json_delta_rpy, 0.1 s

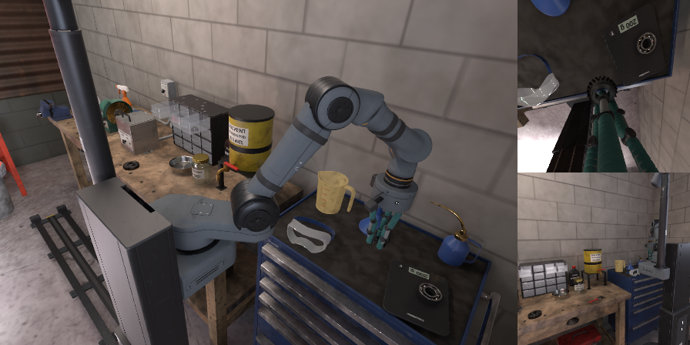R 442 -340 263, 0 1 -100, 51 -86 -1, 19. Base. Camera -257 -500 841, 64 57 -51, 68 -73 4

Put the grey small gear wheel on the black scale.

{"arm": {"position": {"x": 2.5, "y": -20.5, "z": -8.4}, "grip": 0.10}}
